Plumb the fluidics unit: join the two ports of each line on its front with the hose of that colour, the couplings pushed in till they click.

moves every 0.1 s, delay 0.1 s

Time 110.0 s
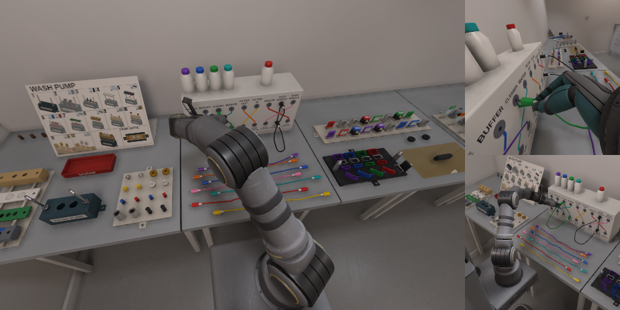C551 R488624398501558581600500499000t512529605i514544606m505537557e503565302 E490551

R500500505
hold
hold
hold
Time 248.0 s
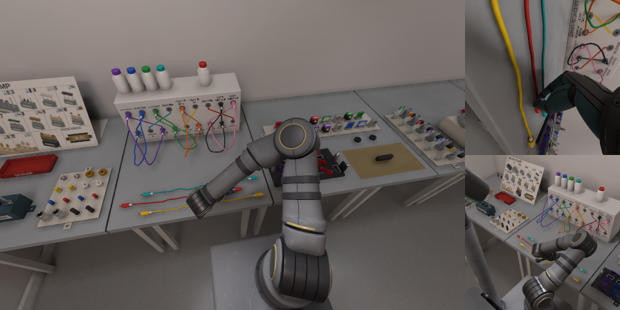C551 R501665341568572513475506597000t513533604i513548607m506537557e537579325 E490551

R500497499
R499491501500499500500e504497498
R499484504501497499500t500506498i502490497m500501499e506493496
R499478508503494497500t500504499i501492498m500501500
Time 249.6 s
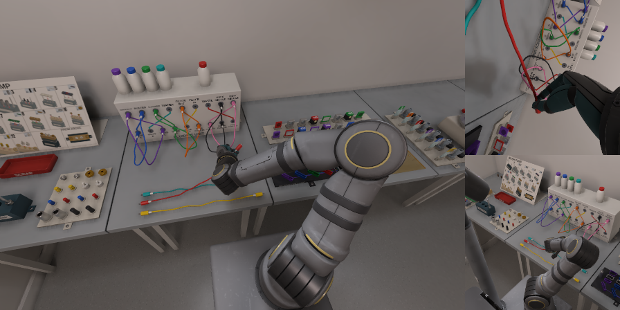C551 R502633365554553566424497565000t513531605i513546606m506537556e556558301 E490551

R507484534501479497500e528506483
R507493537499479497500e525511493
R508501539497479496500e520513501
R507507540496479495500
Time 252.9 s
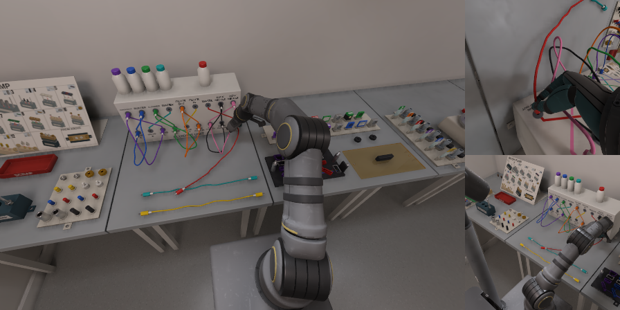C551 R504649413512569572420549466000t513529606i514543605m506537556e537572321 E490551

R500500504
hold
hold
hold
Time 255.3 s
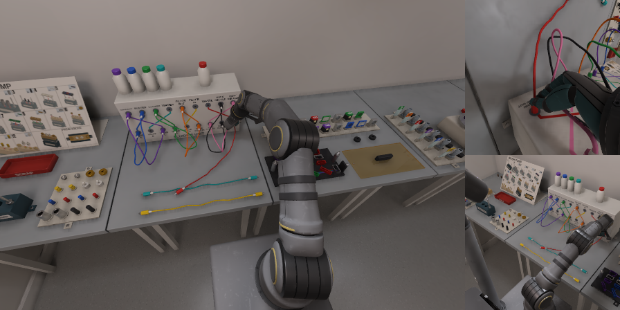C551 R500649418512570571420549465000t521532605i516545606m506537554e534577325 E490551

R501502506
R501503501
R501504497
hold
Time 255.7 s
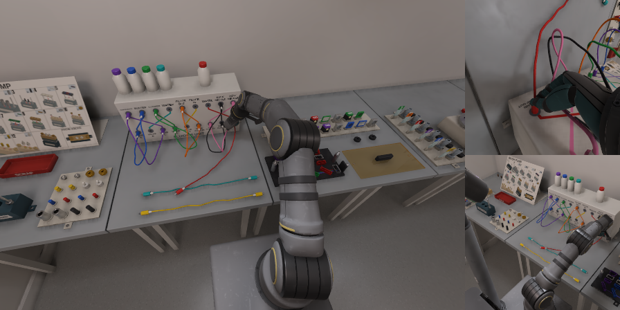C551 R501649417512569571420549466000t519532605i516545606m506537554e534576324 E490551

R501503498
hold
hold
hold
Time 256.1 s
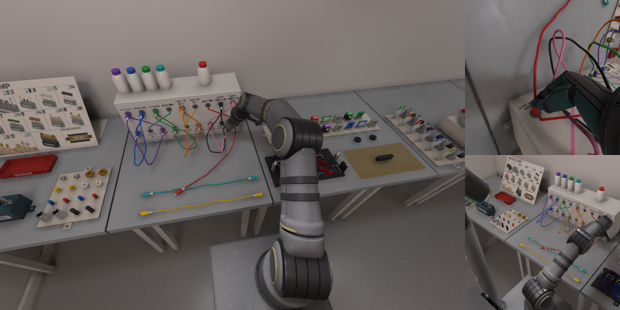C551 R501650415512569572420549466000t517531605i515544606m506537554e535575323 E490551

R500499498t496509497i500492497
R500496496t496502498i500500499m499500503
R501491492500500501500t496495499i499509500m499499506
R502487489500501502500t497493499i498512500m499500508
R506483485501503504500t498492500i497513499
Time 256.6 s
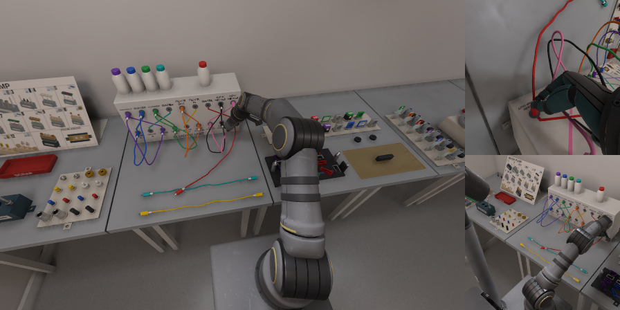C551 R501649414511569572420549466000t514530604i515544606m505536556e535574321 E490551

R509481482502505507500t499495500i498510499m500501505
R513480481503509511500i498508499
R514480482505511514500i499507500
R510480484506513515500i499506500m500498499
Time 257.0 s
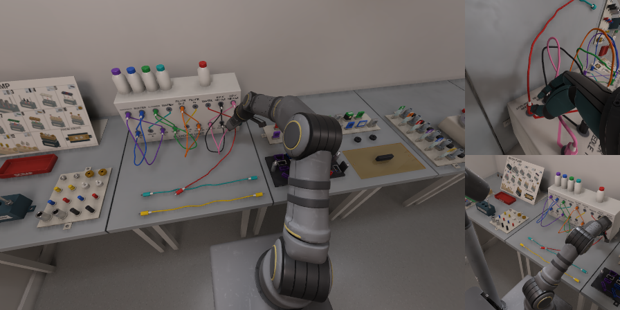C551 R503642408510568572415543471011t513523604i513554604m505538565e540566315 E490551

R506479485508514516500i499505501
R503479484508515515500m500498498
R502481482509516515500
R500483478509516513500i499502501m500499498
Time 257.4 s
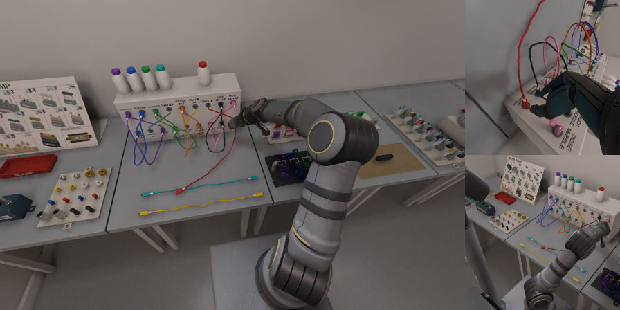C551 R506635403510564576405528489012t513523604i513558605m505537565e548560307 E490551

R499484475509517512500i499501501m500499498
R497484472507517511500m500499497
R494484472504516510500i499500500m500499497
R491485474498514510500i499499500
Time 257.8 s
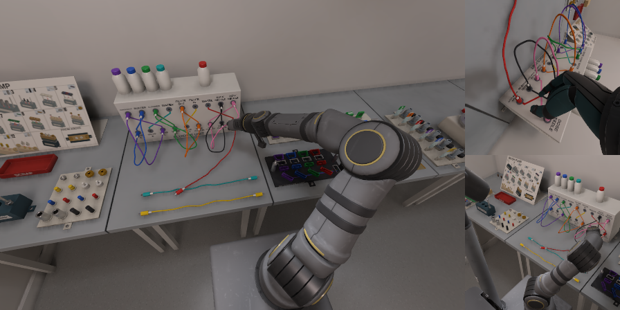C551 R506630395517558580402513511013t513522604i512558606m505537564e560559299 E490551

R489487478493511510500m500499498
R487488482487508511500i500498500m500499500
R486489486483506512500m500500501
R485488489482505513500m500501501
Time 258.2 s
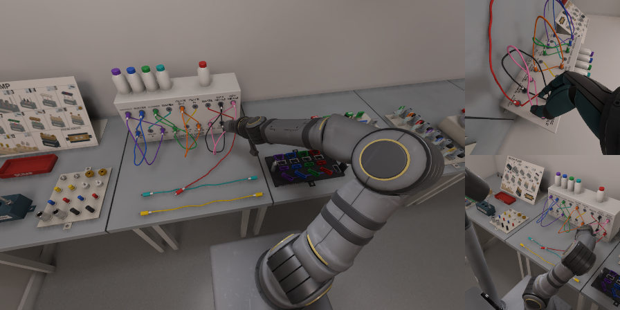C551 R502625386521565573403503525012t513522604i512557606m505536561e558554291 E490551

R484485489482505514500
R484483489482505514500
R485484488482504513500
R486486488482504513500
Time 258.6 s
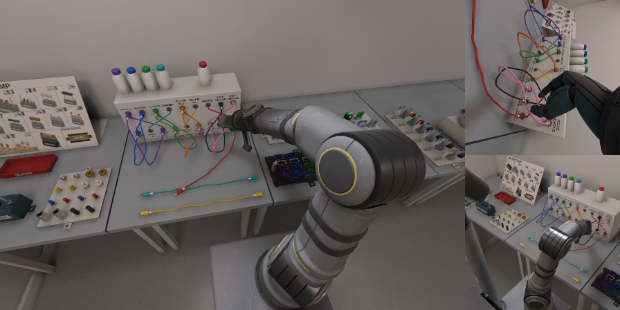C551 R497621382513582556405494532011t513522604i512556606m505537562e540547284 E490551

R486488487481504513500
R486488487481504514500
R485490487481503514500
R484494487482503514500
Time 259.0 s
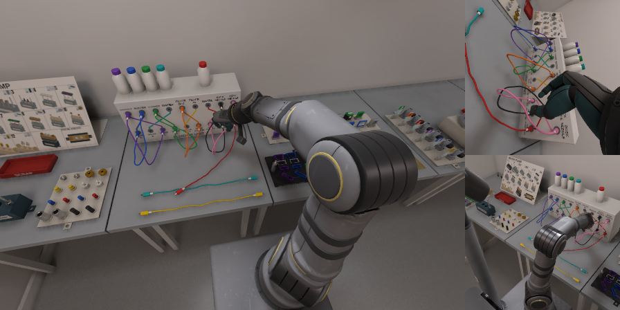C551 R491617376502593536408487538012t513522604i512556606m505537562e537547283 E490551

R484500487482502514500
R483508486482503514500
R483514486481503514500
R482519485481503514500
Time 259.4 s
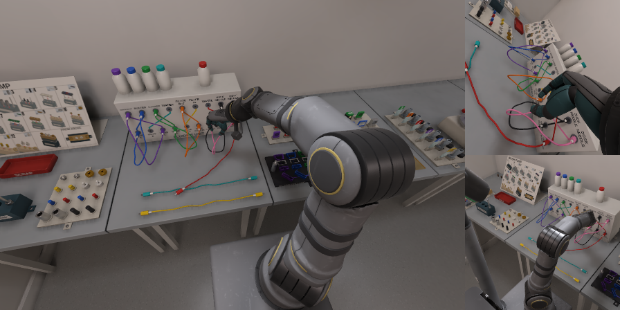C551 R485617371487598515412481545012t513522604i512556606m505537562e539548285 E490551

R482521485481503514500
R482522485482503514500
R482523485482503514500
R480525483482503513500
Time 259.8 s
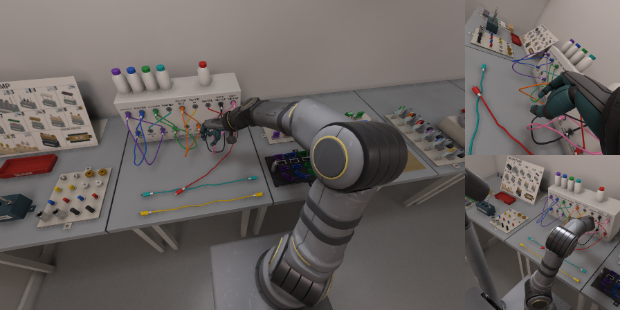C551 R478624365471596494418478552012t513522604i512556606m505537562e542550292 E490551

R478527482481504512500
R476529480481505510500
R475530479480506509500
R475531478480507508500
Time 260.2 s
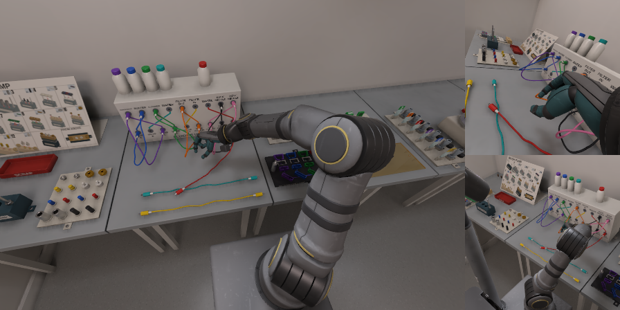C551 R470632358457587475423480561012t513522604i512556606m505537562e546555300 E490551

R477533479480508508500
R481534482480509507500
R485535487480509505500
R491535492481509504500
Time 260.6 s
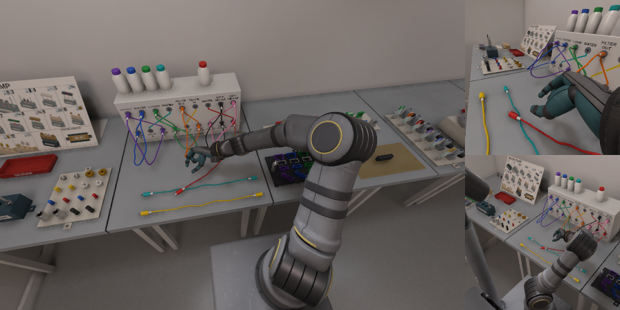C551 R462643350446574460431489571012t513522604i512556606m505537562e549563310 E490551

R495534496483509503500
R498530498486508502500
R498524498489506501500
R498517498
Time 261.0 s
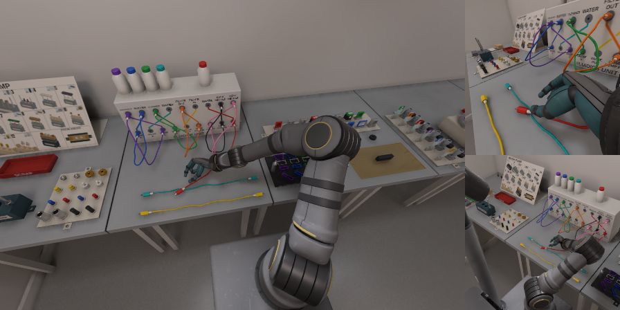C551 R459655347439562451439502579012t513522604i512556606m505537562e551573318 E490551

R497510498497502500500
R498505498
R498503498
hold
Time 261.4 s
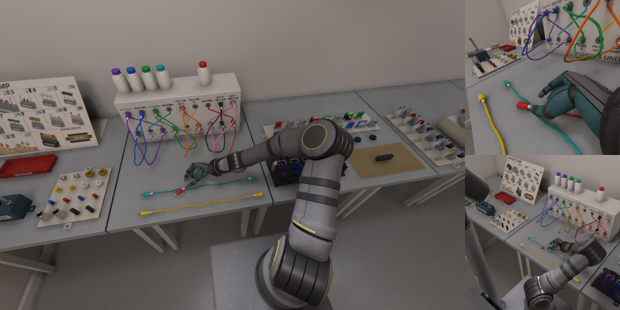C551 R457660346437559449442507581012t513522604i512556606m505537562e551577321 E490551

R500500500
hold
hold
R498500498t500499500i500501499e498499500
R495500495
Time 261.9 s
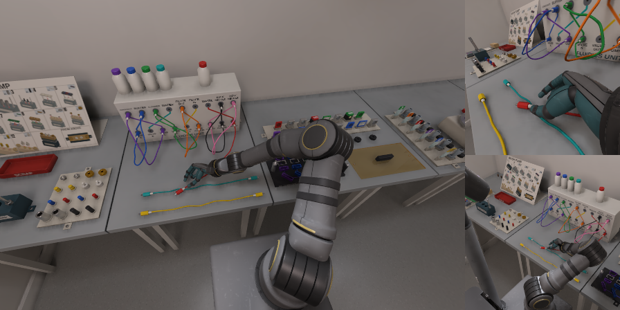C551 R457660346437559450442507581012t513522604i512556606m505537562e551577321 E490551

R489501490
R485501487i500501500
R485504486
R487506489
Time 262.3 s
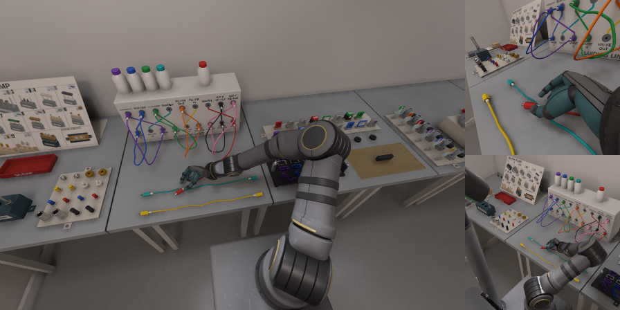C551 R453660343437559450442507581013t513522604i512557605m505537562e551579322 E490551

R492509492
R495511496
R499510498
R500506500
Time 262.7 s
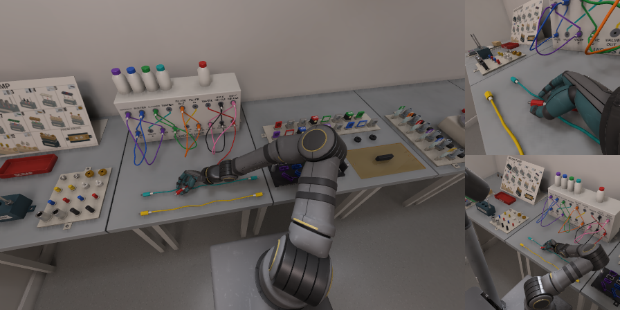C551 R450664340437559450442507581013t513522604i512557605m505537562e553585325 E490551

hold
R501501501
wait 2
Rt500503500i500499500
Rt500505500i500497500
hold
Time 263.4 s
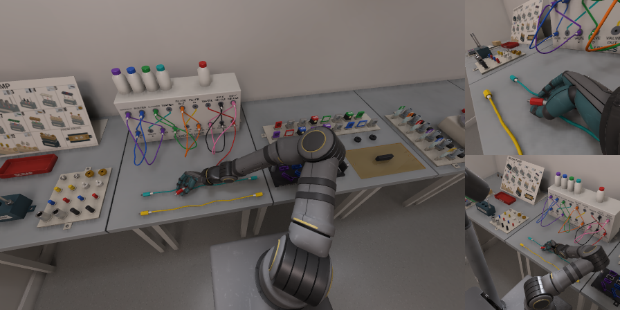C551 R450665340437559450442507581012t513522604i513557605m505537562e554587326 E490551

R500500500t500504500i500496500
Rt500504500i500496500
Rt500504500i500496500
Rt500504500i500495500
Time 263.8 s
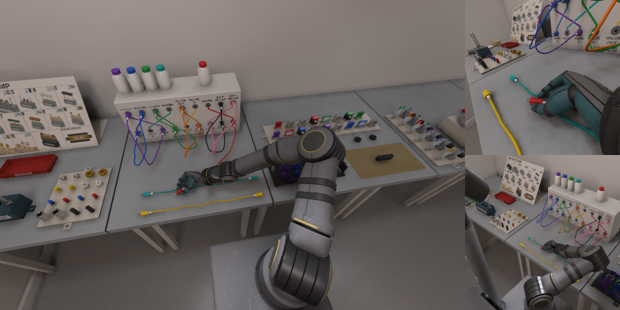C551 R450665340437559450442507581006t513527604i513554605m505537562e554587326 E490551

Rt500499500i500495500
hold
Rt500505498i500494498
Rt500511497i501491497m500500498
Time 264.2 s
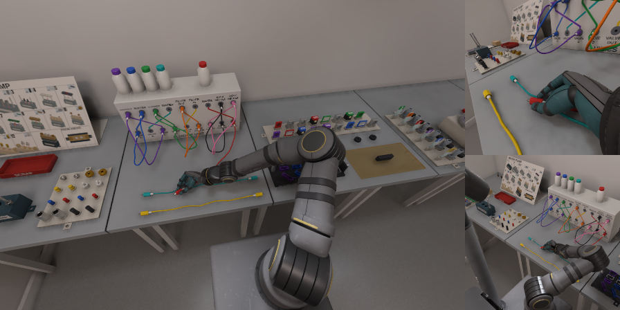C551 R450665340437559450442507581005t513527605i513552606m505537562e554587326 E490551

Rt501514496i502489496m500500497
hold
R501497500m500500497
R501493500
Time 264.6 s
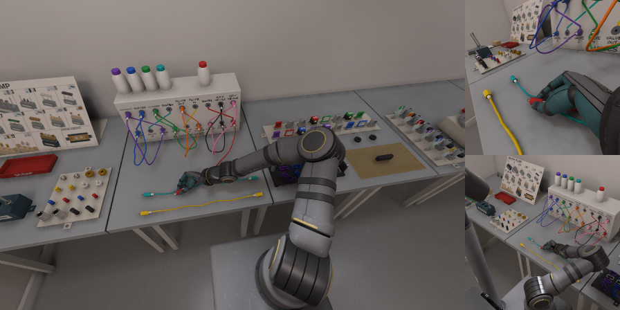C551 R450665340437559450442507581002t513529604i514550605m505537560e554587326 E490551

R503487500500501500500m500500497
R507483499500503500500e510489491
R516485496500507501500e518488487
R525489492500511501500m500500498e512475482
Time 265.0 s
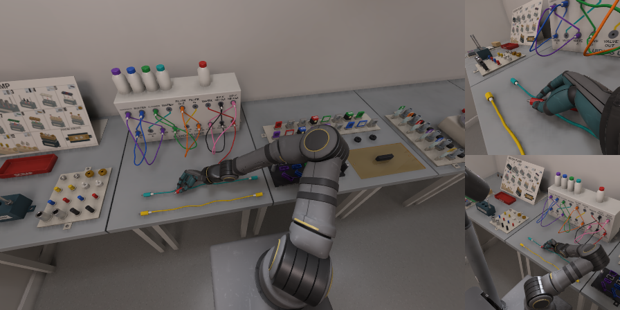C551 R451661340436559450443507582000t513531604i514550605m505537557e555584324 E490551

R534494490500515500500e501462476
R538499490500517499500e493458474
R536504491500517499500m500500498e493470479
R530508493500514500500e495483488
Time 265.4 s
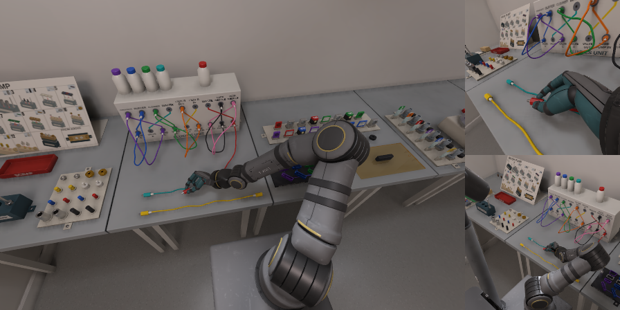C551 R461659337429559461456507590000t513531604i514550605m506537555e557573317 E490551

R519513496500509500500e497497499
R510515498
R504513499
R501509500
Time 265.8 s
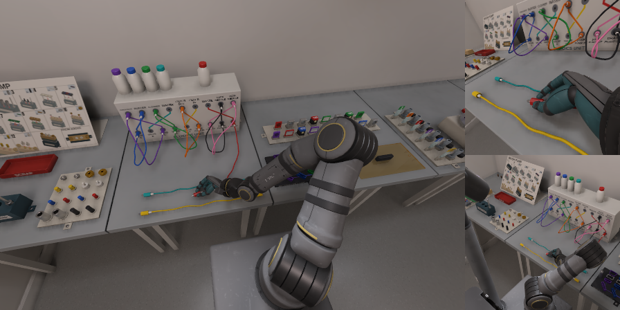C551 R469662336425559471468507595000t513531604i514550605m506537553e555570314 E490551

hold
hold
hold
Rt500505498i500495498
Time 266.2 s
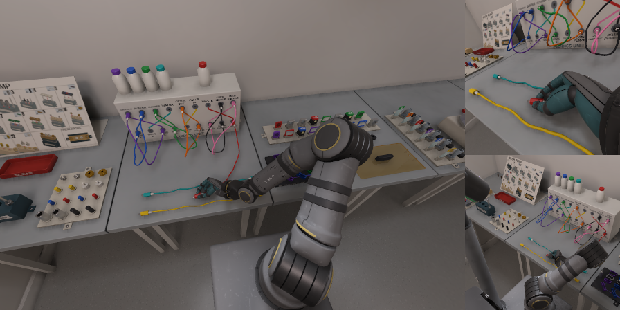C551 R469665336425559471468507595000t513531604i514550605m506537553e555571316 E490551

Rt499500500i499500500
Rt500499500i500501500
Rt500498500i500501500
Rt500498500i500502500
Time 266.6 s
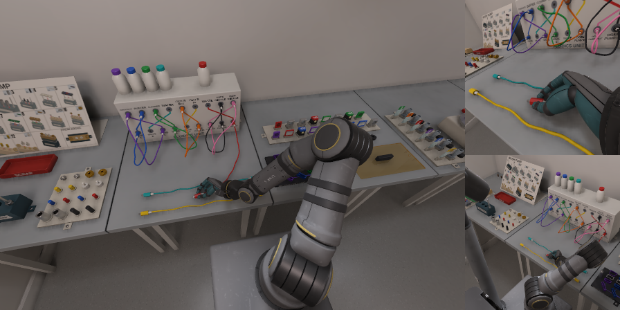C551 R469665336425559471468507595002t513530604i513551606m506537553e555571316 E490551

R500500500t500497500i500503500
Rt500493500i500507500m500500502
Ri500505500m500500505
Rt499495500i499503500m500499506
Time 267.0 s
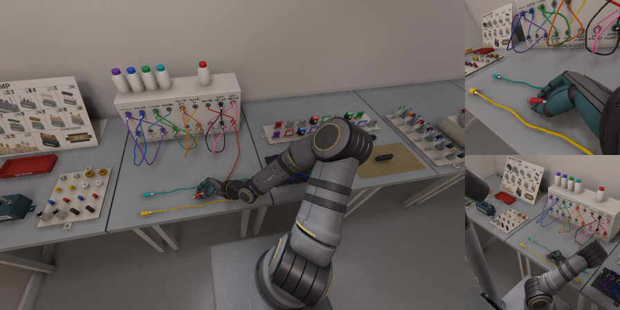C551 R469665336425559471468507595007t513526604i514555605m506537554e555571316 E490551

Rm500499506
R501499500m500500504
R501497500
R501494501
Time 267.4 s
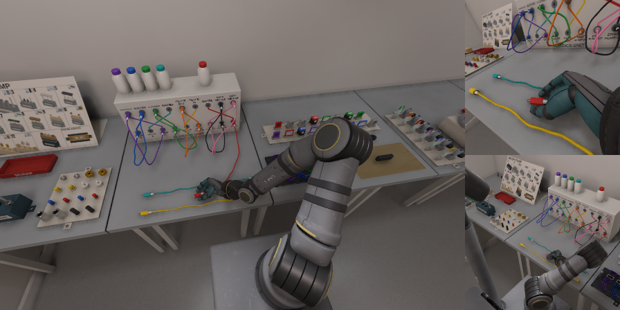C551 R469665336425559470468507595013t513521604i513558606m506536561e555571316 E490551

R502491501m500500501
R505489503
R510488504
R514489506
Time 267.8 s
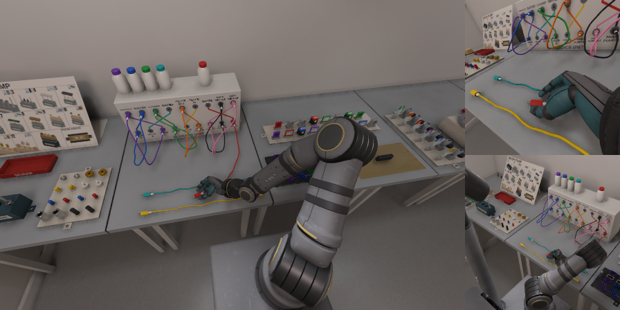C551 R470662336425559471468507595013t513521604i513558606m506536562e556569314 E490551

R518491507e519497487
R518494508e520500488
R517496508e518502491
R513499506e513503494
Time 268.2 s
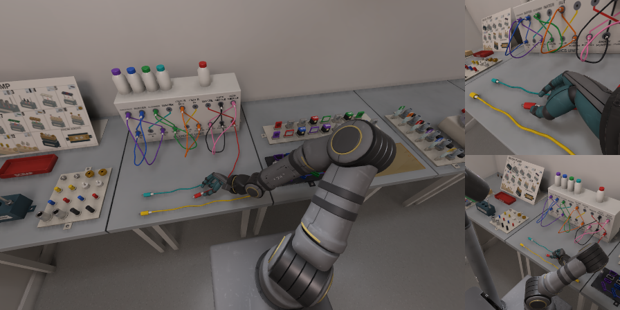C551 R475659338425559471468507595013t513521604i513558606m506536562e561568309 E490551

hold
R503502502
R499503500
R498504500
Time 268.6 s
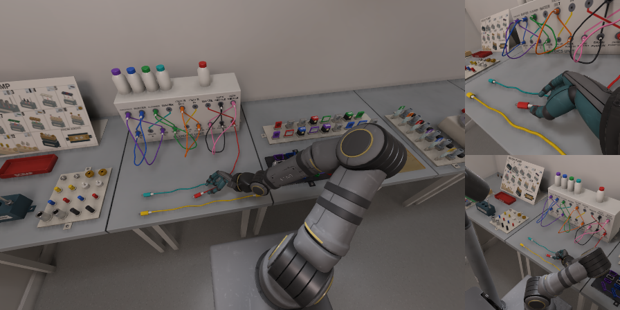C551 R478659339425559470468507595013t513521604i513558606m506536562e564568308 E490551

hold
R499502500
hold
hold
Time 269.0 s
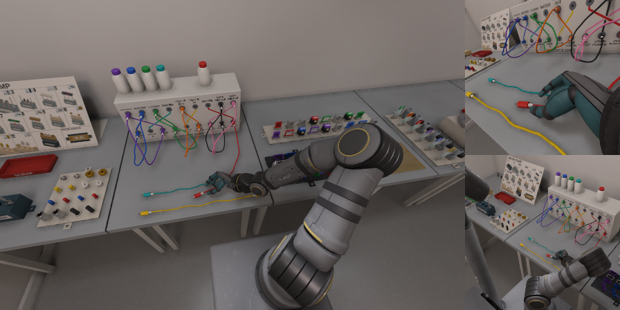C551 R478660339425559470468507595013t513521604i513558606m506536562e564569309 E490551

hold
R496501499t500502500i500498500
R492502498500499500500t500504499i500495499
R488506497500498500500t500502500i500498500
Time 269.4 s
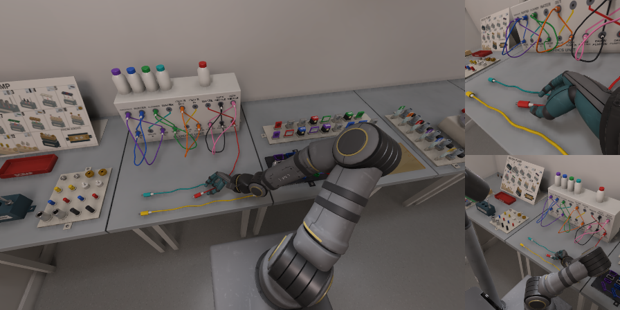C551 R477660339425559470468507595012t513522604i513557606m506536562e563569309 E490551

R486509497500497500500t500503499i500496499
R487512497t500499500i500501500
R491513497
R495510498
